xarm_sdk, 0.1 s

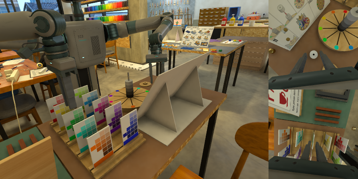R 592 -378 168, -1 0 -100, -100 1 1, 21. L 556 178 58, 26 -27 -93, -72 -70 0, 58. Base. Camera 1090 -546 431, -65 63 -43, 71 70 -6
right.set_servo_cartesian([591.6, -378.4, 168.5, 179.7, -0.1, -90.7])
right.set_gripper_position(139)
left.set_servo_cartesian([555.9, 177.6, 58.0, 179.9, -21.7, -45.9])
left.set_gripper_position(386)
base.move(0.0, 0.0, 0.0)

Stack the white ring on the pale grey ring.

right.set_servo_cartesian([591.6, -378.5, 168.4, 179.7, -0.1, -90.7])
left.set_servo_cartesian([556.0, 178.4, 48.8, 180.1, -21.7, -45.8])
base.move(0.0, -0.1, 0.0)
